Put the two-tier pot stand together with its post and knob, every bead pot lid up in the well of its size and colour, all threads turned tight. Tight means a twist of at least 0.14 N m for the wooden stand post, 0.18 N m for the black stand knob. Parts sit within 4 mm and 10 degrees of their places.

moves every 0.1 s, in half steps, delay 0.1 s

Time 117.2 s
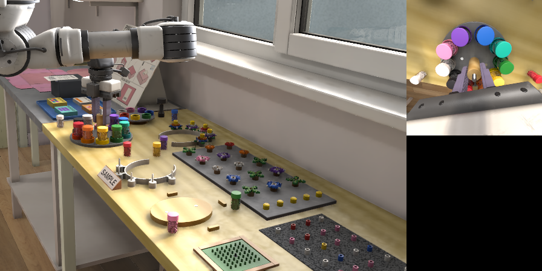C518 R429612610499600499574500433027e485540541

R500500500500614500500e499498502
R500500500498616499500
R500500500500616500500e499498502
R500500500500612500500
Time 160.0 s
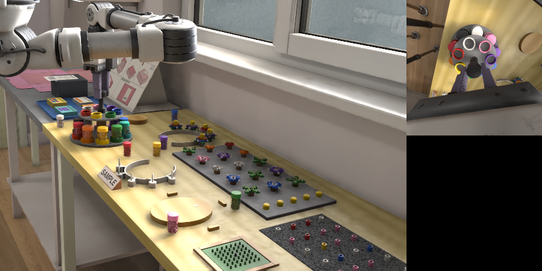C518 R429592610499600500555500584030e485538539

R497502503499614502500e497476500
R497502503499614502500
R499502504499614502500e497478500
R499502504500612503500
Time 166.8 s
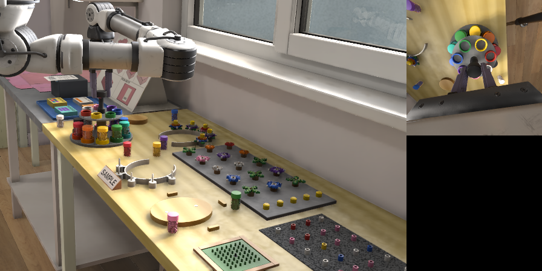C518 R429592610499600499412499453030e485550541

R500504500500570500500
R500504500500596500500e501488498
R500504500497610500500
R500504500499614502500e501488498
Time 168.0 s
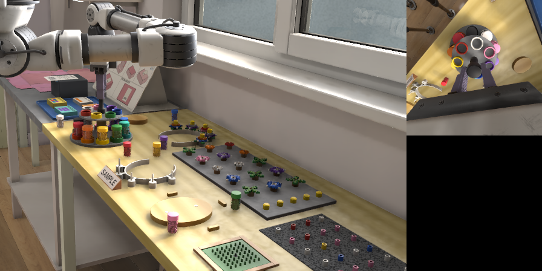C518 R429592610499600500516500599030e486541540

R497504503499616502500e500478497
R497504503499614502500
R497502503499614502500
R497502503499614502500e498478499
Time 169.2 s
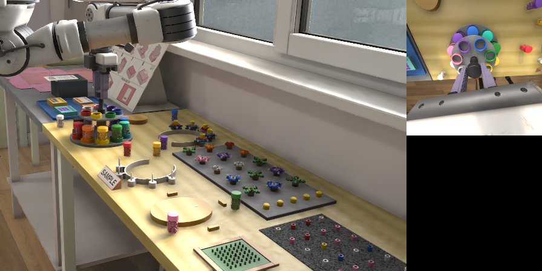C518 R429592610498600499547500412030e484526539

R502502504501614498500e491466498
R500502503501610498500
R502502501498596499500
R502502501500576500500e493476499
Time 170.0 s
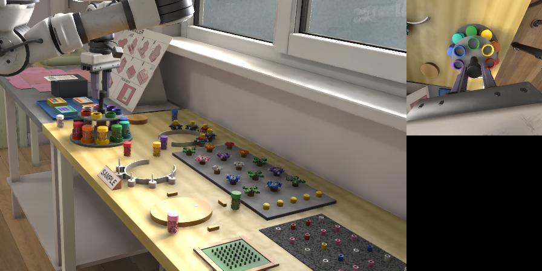C518 R429592610498600500444499417030e482518538

R502502501500500500510
hold
hold
hold
R500498500500490500500
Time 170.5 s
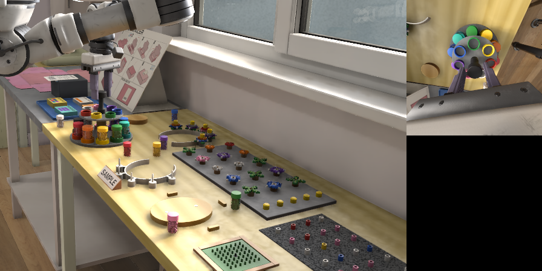C518 R429593610498600500444499417040e482519538

R500498500500474500500
R500500500500448500500
R500500500500416500500e506522502
R500500500500394500500
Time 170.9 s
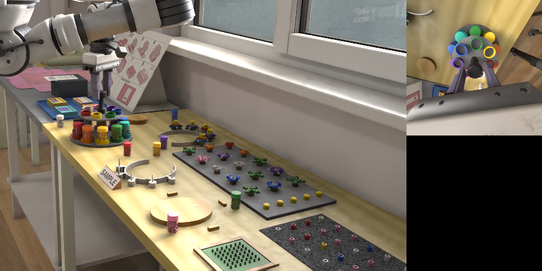C518 R429593610498600499469499405040e483522538

R500500500500388500500e507530503
R500500500500386500500
R500500500503386500500e504524501
R500502500502386501500
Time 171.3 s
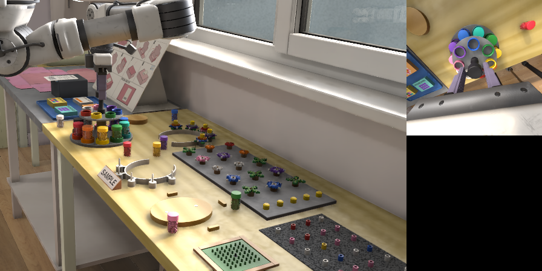C518 R429592610499600499548500413040e484528539

R500500500500386500500
R498500499500386500500e502526507
R500500500500386500500
R500500500502386501500e502518501
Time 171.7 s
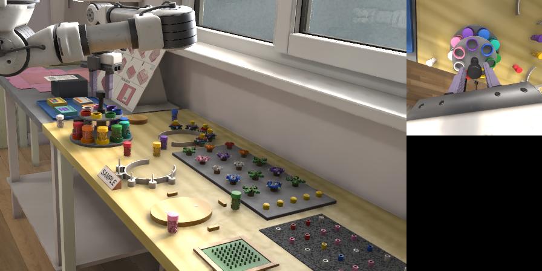C518 R429592610499600499597501477040e485534539

R500500500502386501500
R500500500501386498500
R499500502501386498500e503518503
R500502500500386500500
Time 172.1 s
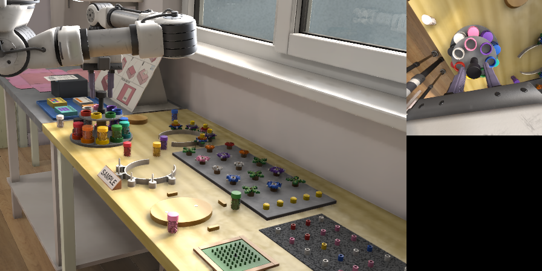C518 R429592610499600499582501557040e485538540

R500500500500386500500e503516500
R500500500502386501500
R500500500502386501500e501516498
R500500500500388500500
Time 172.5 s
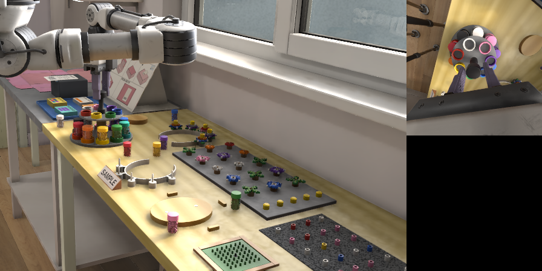C518 R429593610498600500513501599040e486542540

R500500500501388498500
R500500500501386498500e502512501
R500500500500386500500
R500500500500386500500
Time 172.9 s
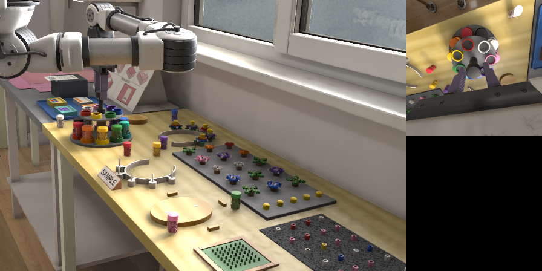C518 R429592610499600499436500577040e486545541

R500502500502386501500e499518502
R500500500502386501500
R500500500500386500500e499510504
R500500500500396500500
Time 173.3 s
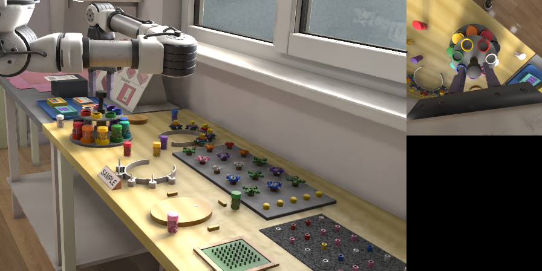C518 R429592610499600499400499505040e485549541

R500500500502414501500
R500500500502442501500e500504497
R500500500500472500500
hold
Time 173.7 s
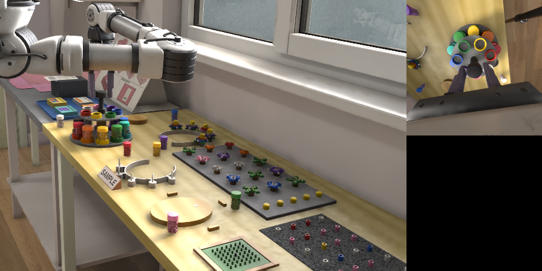C518 R429592610498600500412498452040e485549541

hold
R500500500500502500479
hold
hold
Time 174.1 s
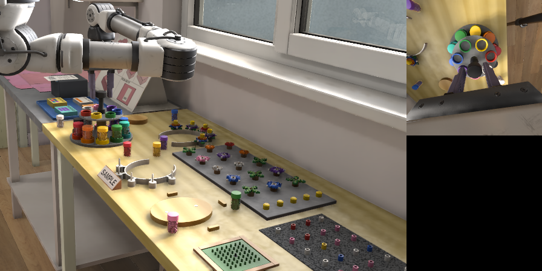C518 R429593610498600499413498451040e485550541

hold
hold
hold
hold
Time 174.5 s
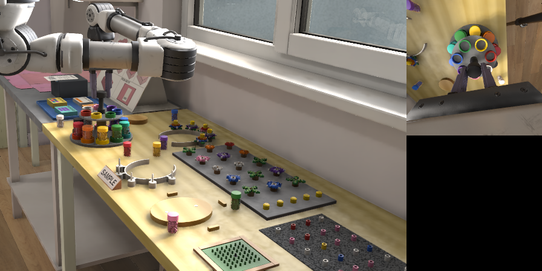C518 R429593610498600499413498452030e485550541

hold
R500502500500516500500
R500502500500536500500
R500502500500568500500
R500502500500594500500e501488496
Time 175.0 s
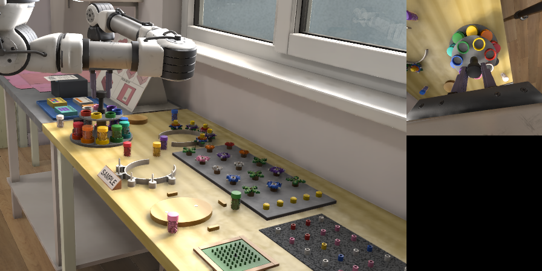C518 R429593610498600500403498476030e485550541

R500502500498608499500
R500502500498612499500e503482500
R500502500497612500500
R500502500498610499500
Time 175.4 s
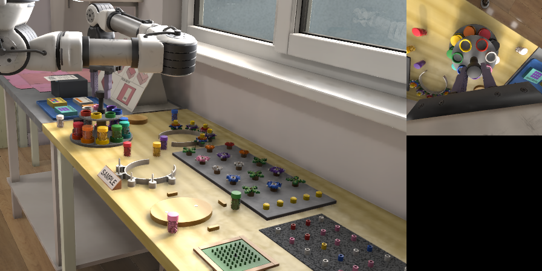C518 R429593610498600499415499553030e486547541

R498502499498610499500e500486500
R497502500498610499500
R497502500498610499500e501480498
R497502500497610500500
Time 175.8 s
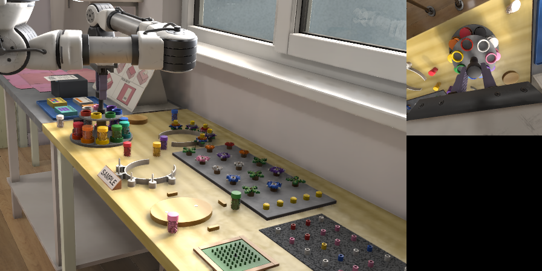C518 R429593610499600500480500598030e486544540

R499502502499612502500e500482497
R499502502499612502500
R497502503499610502500e497482503
R497502503499610502500
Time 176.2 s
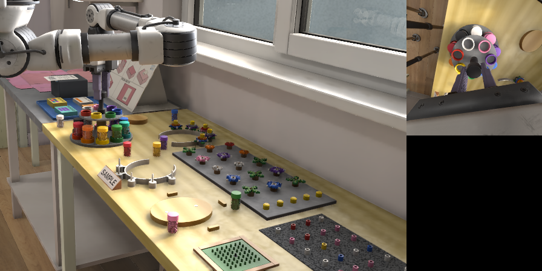C518 R429593610499600500565500576030e486540539

R497502503499612502500e497482503
R497502503499612502500
R499502504499610502500e498478499
R499502504500610503500
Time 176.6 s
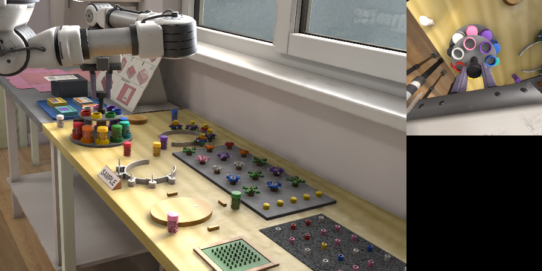C518 R429593610500600499599500516030e485536539

R499500504500612503500e497480497
R499500504500612503500
R501500506502612501500e497480497
R500502503500614500500
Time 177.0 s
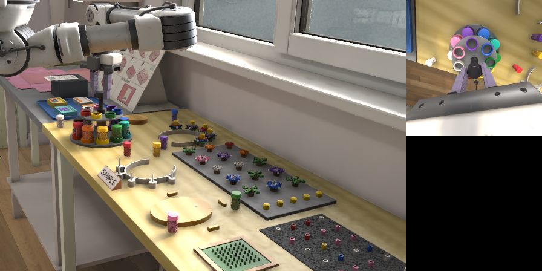C518 R429593610499600499580501440031e485532539

R499502502500614500500e495470496
R497500500500612500500
R496500499499596502500
R496500502499576502500
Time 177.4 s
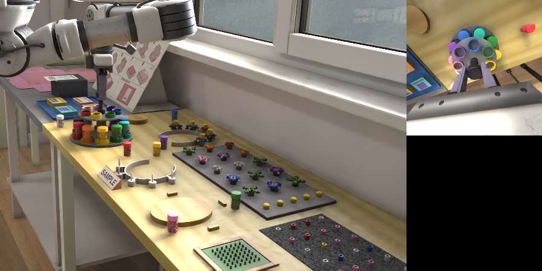C518 R429593610499600499517499401031e484526539

R499500502500544500500
hold
R499500502502506501500
hold
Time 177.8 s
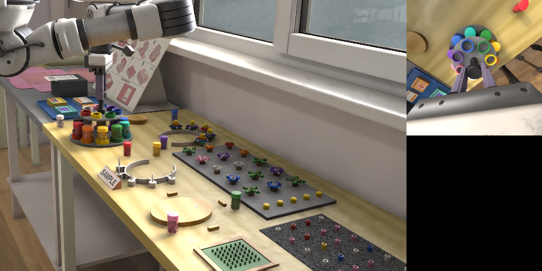C518 R429593610499600499498499400030e483526539

hold
R497500503500500500510
hold
hold
hold
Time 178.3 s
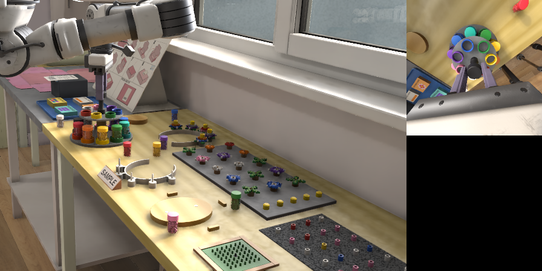C518 R429593610499600499498499400040e483526539

hold
hold
R500500500500484500500e501498498
R501500498502464501500
R500500500502432501500
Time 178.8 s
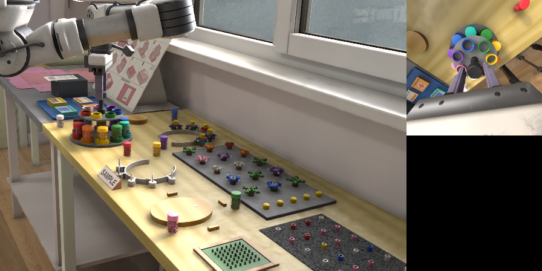C518 R429593610499600499506499400040e484526539

R500500500501402498500e506520499
R500500500501388498500
R500500500500388500500
R500500500500400500500e503520503
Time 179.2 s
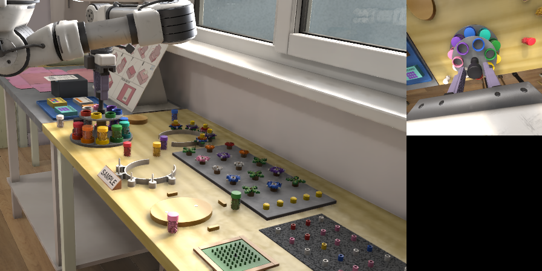C518 R429593610499600500569500427040e485532539

R500500500500416500500
R500500500500450500500
hold
R500500500500498500500
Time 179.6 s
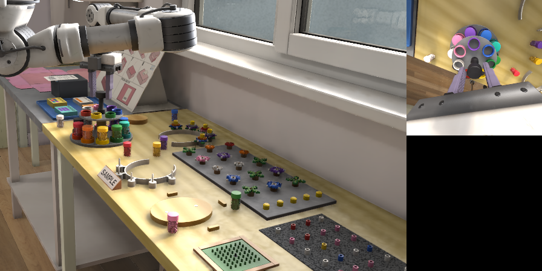C518 R429593610499600499595501469040e485534539

R500500500500500500479
hold
hold
hold
hold
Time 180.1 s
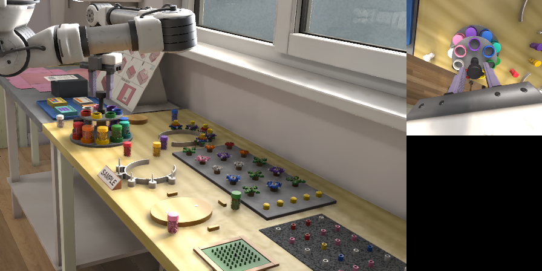C518 R429593610499600499595501469032e485534539

hold
hold
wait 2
R500500500500516500500
R500500500500536500500
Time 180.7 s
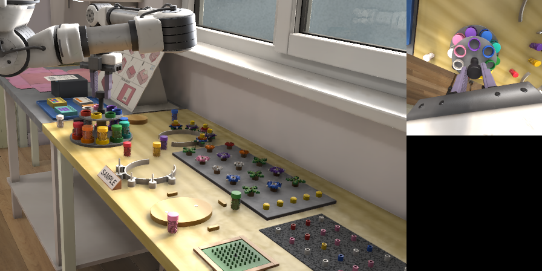C518 R429593610499600499595501468030e485533539

R498502499500560500500e497486500
R498502499500576500500
R498502499500574500500
R499500502499560502500e498488499
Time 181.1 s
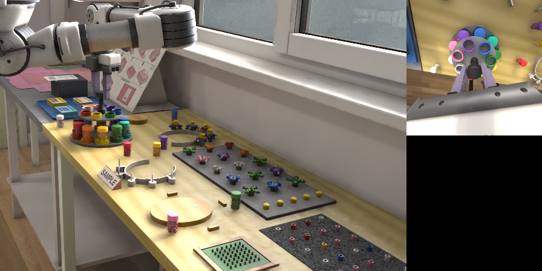C518 R429593610499600499573500432031e485531539

R499500502499538502500
hold
hold
hold
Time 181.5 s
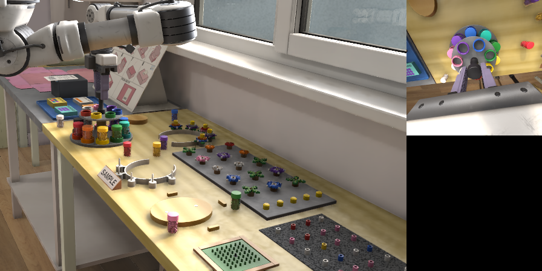C518 R429593610499600499557500418030e484529539

R497500500502502501510
hold
hold
hold
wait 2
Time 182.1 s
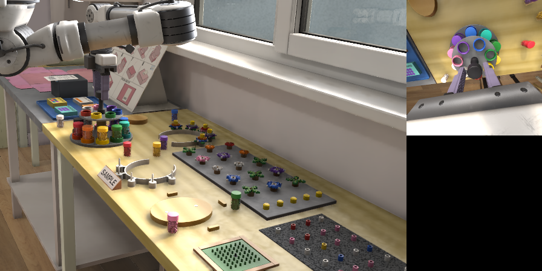C518 R429593610498600499557500418040e484530539

hold
hold
R500488500
R503472500
R505458494500498500500
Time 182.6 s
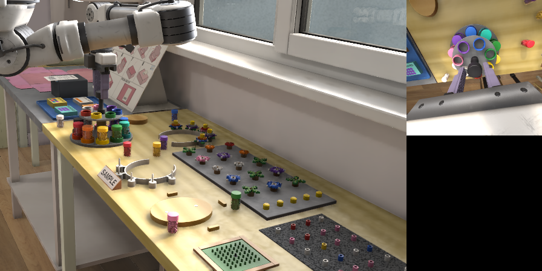C518 R429589610498600500557501418040e484529538

R511454483500498500496
R525472463498498499500e502484450
R538496443e504498426
R549520427500498500500e504518400
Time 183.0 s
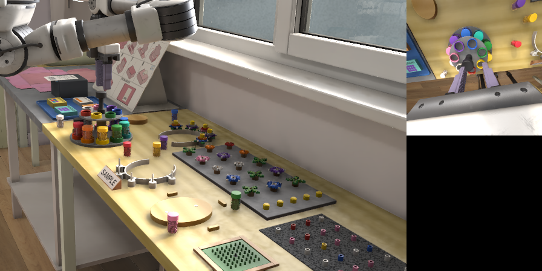C518 R435585601499600499558500418036e485526528

R554534418500498500500e499528386
R555544416500498500500
R554548418498498499500
R551552421498498499500
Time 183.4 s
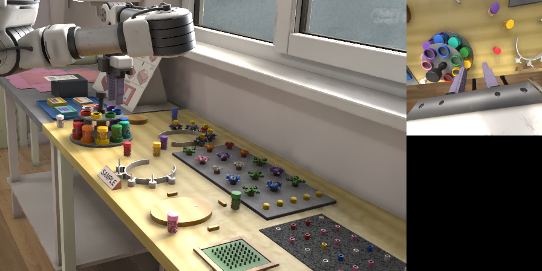C518 R445593585499600500559500419036e483534504

R548556428
R537558445500498500500
R523554465e481522456
R509544482
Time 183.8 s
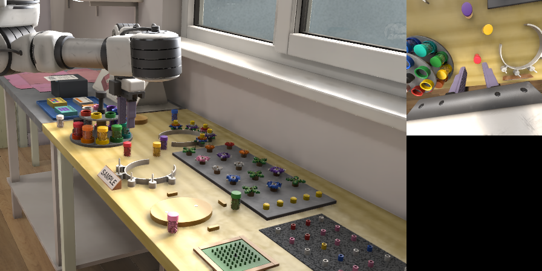C518 R453605574499600500560501420036e478541487

R502532494
R500522500
R502514501
R500506500
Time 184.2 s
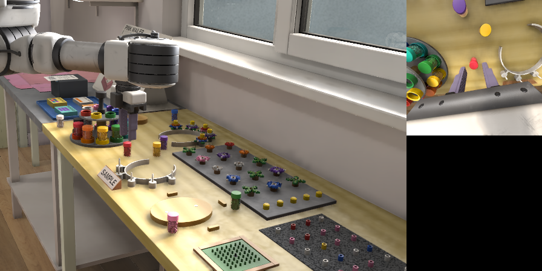C518 R454610573499600500560500420036e478543486

R500502500
hold
hold
hold
R499510502
